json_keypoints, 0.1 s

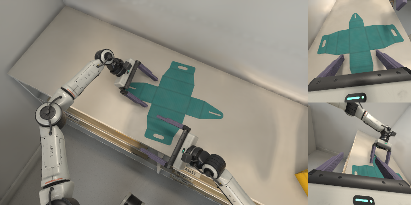R 425 179 103, -1 93 -36, 95 12 28, 128. L 598 316 17, 19 -69 -70, -97 -26 0, 128. Base. Camera 225 28 996, 32 23 -92, 57 -82 0
{"right": {"points": [426.1, 67.1, 146.1, 354.0, 170.3, 82.6, 495.1, 188.0, 123.7]}, "left": {"points": [576.0, 398.4, 101.2, 526.9, 296.7, 17.0, 669.6, 335.2, 17.0]}, "base": [0.0, 0.0, 0.000]}

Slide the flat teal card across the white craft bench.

{"right": {"points": [426.4, 67.5, 145.8, 354.3, 170.7, 82.2, 495.4, 188.4, 123.2]}, "left": {"points": [576.4, 397.8, 97.9, 546.2, 301.9, 13.2, 650.3, 329.9, 12.9]}}
